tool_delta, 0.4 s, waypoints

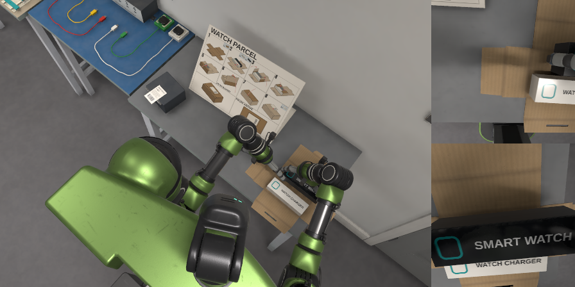R 324 1286 381, 2 100 -2, 76 -3 -65, 126, tips 0 -88 137, 12 87 138, -12 87 138. L 173 1253 453, 14 99 6, 75 -7 -66, 126, tips 0 99 130, 12 -97 132, -12 -97 132. Base. Camera 1349, 1 92 39, 100 -1 0

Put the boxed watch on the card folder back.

R491481532501500500500t500522509i500481508m500483507 L507429492497508500500t500501500i500498499m500499499 B500500500
